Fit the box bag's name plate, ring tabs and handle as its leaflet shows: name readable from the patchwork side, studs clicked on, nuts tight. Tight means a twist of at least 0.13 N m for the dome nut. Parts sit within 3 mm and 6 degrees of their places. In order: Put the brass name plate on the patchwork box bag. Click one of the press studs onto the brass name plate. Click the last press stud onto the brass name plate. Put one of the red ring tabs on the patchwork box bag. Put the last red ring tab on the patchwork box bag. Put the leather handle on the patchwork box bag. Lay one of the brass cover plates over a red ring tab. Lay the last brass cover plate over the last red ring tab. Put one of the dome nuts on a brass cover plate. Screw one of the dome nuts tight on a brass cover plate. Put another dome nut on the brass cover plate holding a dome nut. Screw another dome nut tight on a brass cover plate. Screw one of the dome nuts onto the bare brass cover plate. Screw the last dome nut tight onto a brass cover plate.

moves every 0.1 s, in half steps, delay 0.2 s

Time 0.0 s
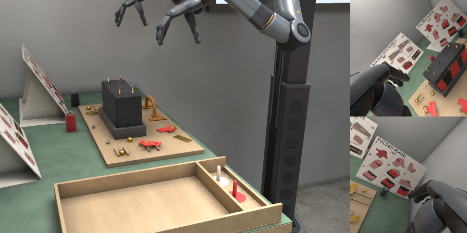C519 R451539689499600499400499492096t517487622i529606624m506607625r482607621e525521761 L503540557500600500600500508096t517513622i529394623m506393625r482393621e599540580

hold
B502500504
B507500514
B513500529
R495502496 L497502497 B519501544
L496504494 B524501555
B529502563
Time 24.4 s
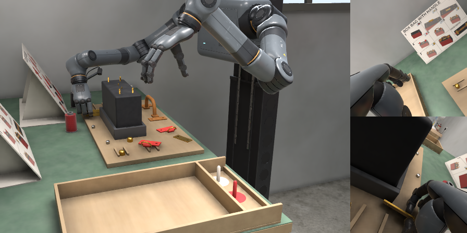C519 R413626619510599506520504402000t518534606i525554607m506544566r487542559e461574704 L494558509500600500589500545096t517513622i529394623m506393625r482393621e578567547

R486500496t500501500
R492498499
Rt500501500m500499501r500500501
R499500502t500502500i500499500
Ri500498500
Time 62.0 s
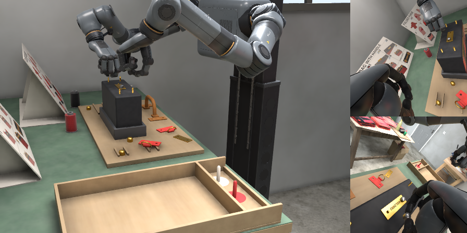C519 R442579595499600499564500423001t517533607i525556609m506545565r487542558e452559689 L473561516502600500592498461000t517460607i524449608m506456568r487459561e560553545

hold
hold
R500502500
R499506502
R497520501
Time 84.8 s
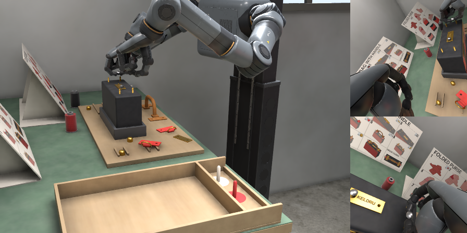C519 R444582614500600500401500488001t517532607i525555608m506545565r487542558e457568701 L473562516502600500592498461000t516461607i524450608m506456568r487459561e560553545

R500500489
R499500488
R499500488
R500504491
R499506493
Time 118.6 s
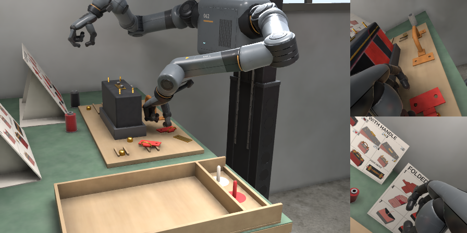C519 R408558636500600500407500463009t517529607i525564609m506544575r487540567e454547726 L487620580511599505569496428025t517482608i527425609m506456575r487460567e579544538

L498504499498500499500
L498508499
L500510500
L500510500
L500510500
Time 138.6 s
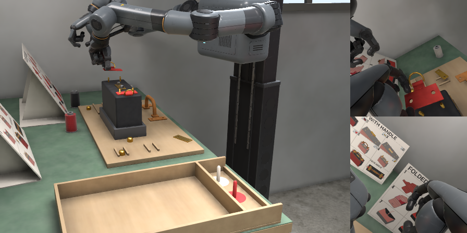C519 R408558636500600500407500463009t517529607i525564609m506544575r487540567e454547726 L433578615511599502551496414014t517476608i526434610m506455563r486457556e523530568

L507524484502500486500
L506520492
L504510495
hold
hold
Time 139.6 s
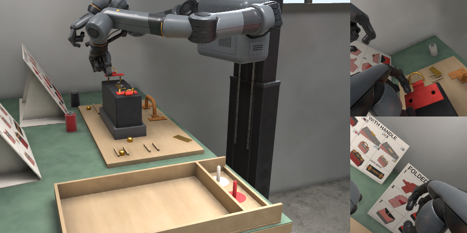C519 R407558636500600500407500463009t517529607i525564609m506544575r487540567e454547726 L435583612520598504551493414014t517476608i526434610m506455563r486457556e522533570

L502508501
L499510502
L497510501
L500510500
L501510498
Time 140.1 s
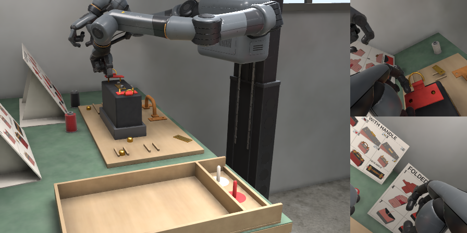C519 R408558636500600500407500463009t517529607i525564609m506544575r487540567e454547726 L435584612514599503553495416014t517476608i526434610m506455563r486457556e524534566

L500510500
L500510500
L500510500
L500510500
L500508500
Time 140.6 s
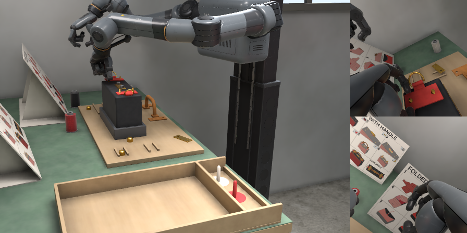C519 R408558636500600500407500463009t517529607i525564609m506544575r487540567e454547726 L435587612514599503553495415014t517476608i526434610m506455563r486457556e524535567

L500506500
L502504501
Lt503489495
L500500500
hold
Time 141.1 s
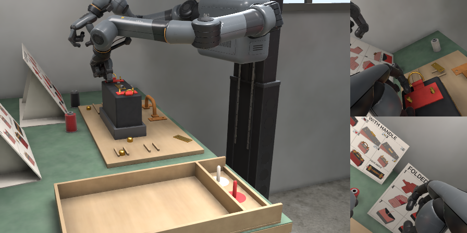C519 R408558636500600500407500463009t517529607i525564609m506544575r487540567e454547726 L435589612514599503553495415014t517476608i526434609m506455563r486457556e524536567

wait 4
Lt501494498i499507497
Lt500499500i500501500
Lt500501500i500499500
Lt500502500i500498500
Lt500503500i500497500
Lt500504500i500495500m500501503r500501502
Lt500502499m500501507r500501505
Lm500501509r500500506
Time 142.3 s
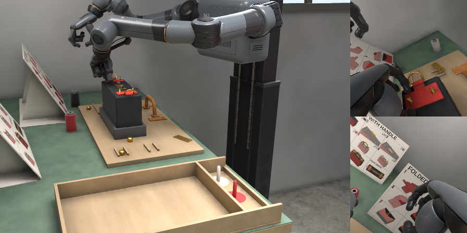C519 R407558636500600500407500463009t517529607i525564609m506544575r487540567e454547726 L435589612514599503553495415018t517478609i526432610m506455563r486457556e524536567

L507488503499494502500t501498499i500501499r500501505
L522462510499484502500m500500505r500501505
L540450518498468504500
L558456526498450505500t500499500m500500502r500501503
L571470532498440504500
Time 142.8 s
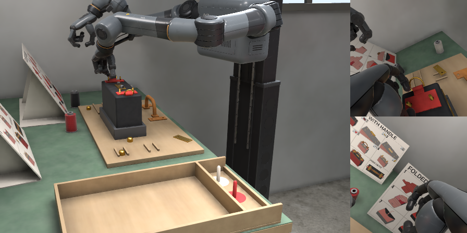C519 R407558636500600500407500463009t517529607i525564609m506544575r487540567e454547726 L438584614513599504561495421018t517478607i526430609m506457573r487459564e527535563

L572480535498436504500
L569486536498434504500
L566490534497432503500
L556502532497432503500
L534522531497432503500
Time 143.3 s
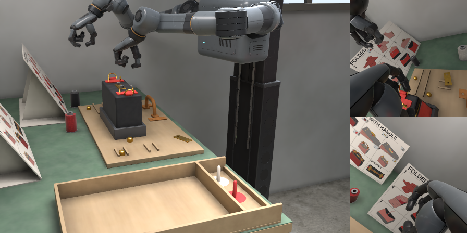C519 R408558636500600500407500463009t517529607i525564609m506544575r487540567e454547726 L456577622505600506595497468017t517477607i526430609m506457574r487460566e542527549

L521542531495432502500e450524539
L522556530496430500500e442528551
L531566527494432499500
L549576522494434499500
L557582515495442498500
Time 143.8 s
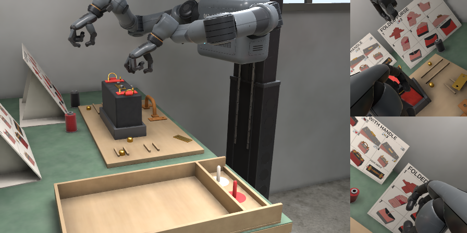C519 R407558636500600500407500463009t517529607i525564609m506544575r487540567e454547726 L466587630500600504595499532017t517477607i526430609m506457574r487460566e534531555

L542578510496462498500e482548536
L524562506496482498500
L509532504
L502508501
hold
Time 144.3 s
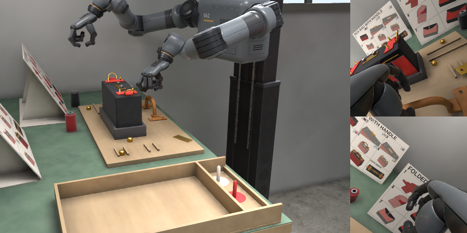C519 R408558636500600500407500463009t517529607i525564609m506544575r487540567e454546726 L476605633500600500577500564017t517477607i526430609m506457574r487460566e527544565

hold
L501516498
L499530497
L499532497
L500528500
L500520500
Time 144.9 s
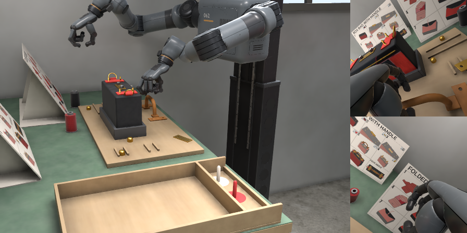C519 R408558636500600500407500463009t517529607i525564609m506544575r487540567e454546726 L476609633501600499577500564017t517477607i526430609m506457574r487460566e528546566

L500510500t500498500i500502500
L500504500t500496500i500505500
Lt500496500
Lt500496500i500505500
Li500505500
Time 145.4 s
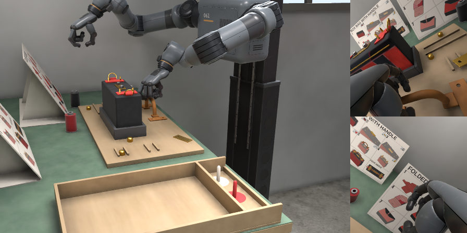C519 R408558636500600500407500463009t517529607i525564609m506544575r487540567e454546726 L476613633501600499577500564015t517476607i526432609m506457574r487460566e528548566

Lt500498500i500505500
Lt500498500i500505500
Lt500497500i500505500
Lt500497500i500499500
Lt500497500
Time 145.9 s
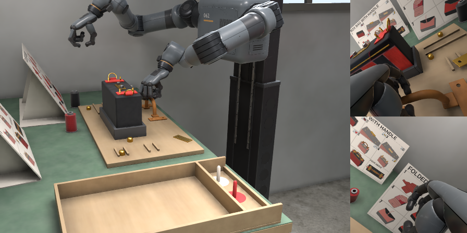C519 R407558636500600500407500463009t517529607i525564609m506544575r487540567e454546726 L476613633501600499577500564007t518471608i525440609m506457574r487460566e528548566

Lt500500499i500502499
Lt500498498i499506498m500500498r500500499
Lt500496497i499509496m500500497r500500497
Lt501494498
Lt501493498i499507498m500500497r500500497
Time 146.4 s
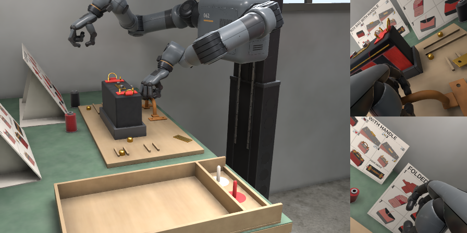C519 R407558636500600500407500463009t517529607i525564609m506544575r487540567e454546726 L476613633501600499577500564004t517469607i525442608m506456574r487460566e528548566

Lm500500497r500500497
Lt501493498m500500497
Lt502491497i500508496m500500497r500500497
Lm500500497r500500497
hold
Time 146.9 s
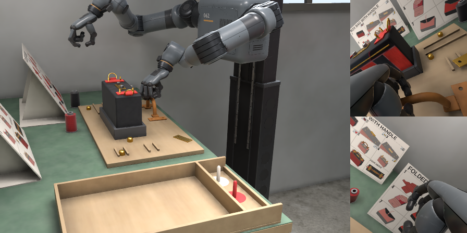C519 R407558636500600500407500463009t517529607i525564609m506544575r487540567e454546726 L476613633501600499577500564002t517469607i525444609m506456569r487460562e528548566

L501494498m500500497r500499498
L501484498
L500466496e499482493
L495448491m500499498r500499499e499472488
L487422485e500464485
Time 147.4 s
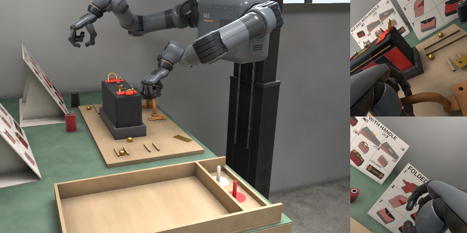C519 R407558636500600500407500463009t517529607i525564609m506544575r487540567e454546726 L476612633501600500577500564002t517468607i525444609m506456565r487459558e528548566

L480404480e505460480
L478396475r500499499e503452484
L476396470e504430482
L480396462e510420478
L483400455e523434473
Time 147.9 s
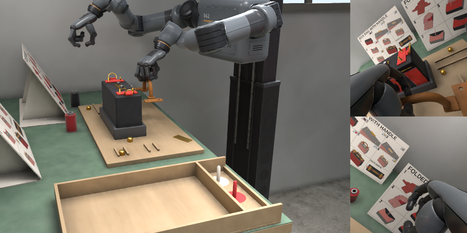C519 R407558636500600500407500463009t517529607i525564609m506544575r487540567e454547726 L472590628500600500577500564002t517468607i525444609m506455563r487458557e529537561

L485418436e538456460
L485436416500498500500e551468455
L481464406
L476486408
L476504423
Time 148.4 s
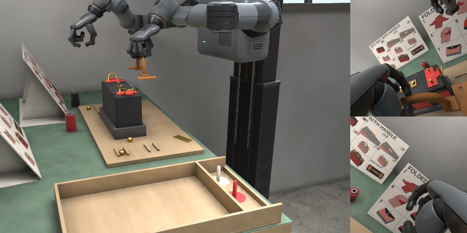C519 R408558636500600500407500463009t517529607i525564609m506544575r487540567e454546726 L467566613500600500577500564002t517468607i525444609m506455563r486457556e537522553

L480514443
L488508468
L498502490
hold
hold
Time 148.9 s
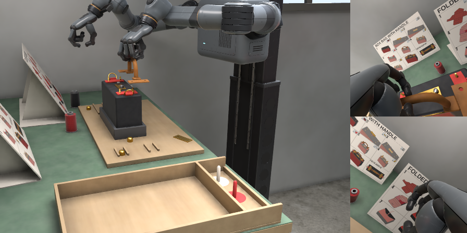C519 R407558636500600500407500463009t517529607i525564609m506544575r487540567e454547726 L462566595501600500576499564002t517468607i525444609m506455563r486457556e546523546

L482504496502496501500
L461508493504494500500
L455510493503494497500
L458510492503494499500
L469512495
